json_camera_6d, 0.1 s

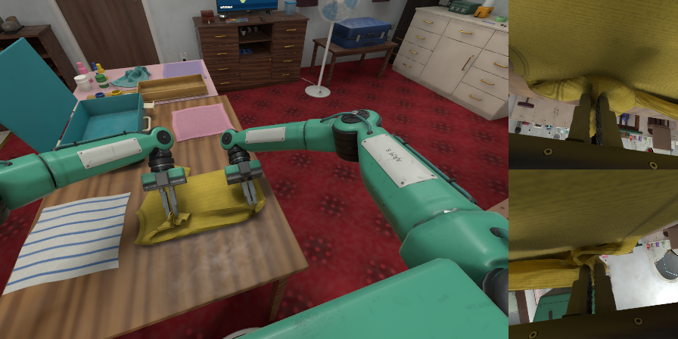R -7 95 647, 28 90 -33, 95 -22 22, 4. L -234 122 618, 22 97 -3, 95 -21 21, 8. Base. Head -18 46. Camera 570, 0 -70 -72
{"right": {"position": [-0.007, 0.095, 0.647], "rotation": [-0.121, 0.379, 0.917, 0.952, -0.217, 0.216], "gripper": 0.004}, "left": {"position": [-0.234, 0.122, 0.618], "rotation": [-0.203, 0.079, 0.976, 0.954, -0.208, 0.215], "gripper": 0.008}, "base": [0.000, 0.000, 0.000], "head": [-0.310, 0.797]}

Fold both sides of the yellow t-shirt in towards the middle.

{"right": {"position": [-0.003, 0.092, 0.651], "rotation": [-0.122, 0.378, 0.918, 0.952, -0.218, 0.216], "gripper": 0.038}, "left": {"position": [-0.235, 0.119, 0.621], "rotation": [-0.203, 0.077, 0.976, 0.954, -0.207, 0.215], "gripper": 0.038}, "base": [0.000, 0.000, 0.000], "head": [-0.310, 0.797]}
